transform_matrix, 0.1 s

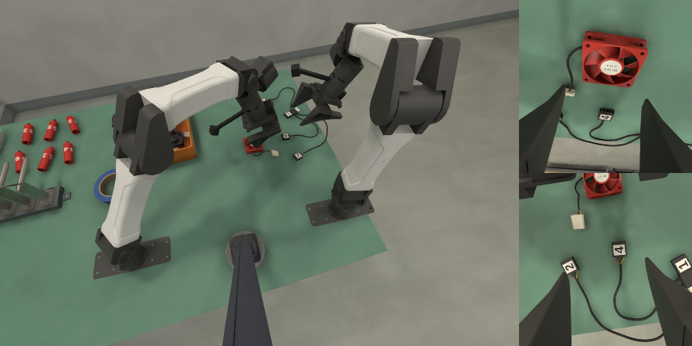R 339 -240 130, -2 45 -89, 100 4 0, 75. L 340 -100 60, 1 -34 -94, 100 -5 2, 75. Camera -97 -15 627, 46 -11 -88, -23 -97 0
right matrix: -0.032 0.999 -0.019 0.339 0.891 0.038 0.453 -0.240 0.454 -0.002 -0.891 0.130; gripper: 0.075
left matrix: 0.055 0.998 0.005 0.340 0.938 -0.049 -0.342 -0.100 -0.342 0.024 -0.940 0.060; gripper: 0.075

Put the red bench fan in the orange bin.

right matrix: -0.010 1.000 -0.009 0.332 0.890 0.013 0.455 -0.248 0.456 -0.004 -0.890 0.141
left matrix: 0.074 0.997 -0.011 0.347 0.962 -0.075 -0.264 -0.087 -0.264 0.009 -0.964 0.056
